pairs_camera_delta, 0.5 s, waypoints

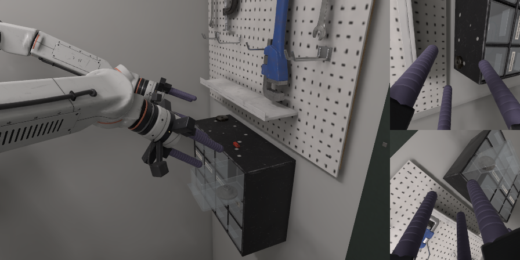R 26 43 609, 73 40 56, -52 85 8, 59. L -20 -87 955, 93 32 18, -33 94 -1, 78. Camera 1553, -4 -91 -41

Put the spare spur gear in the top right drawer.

R: position x=+0 y=+0 z=+1 rotation rx=-0.1 ry=+0.0 rz=+0.0 | L: position x=+44 y=+7 z=+34 rotation rx=+13.6 ry=+12.6 rz=-5.5
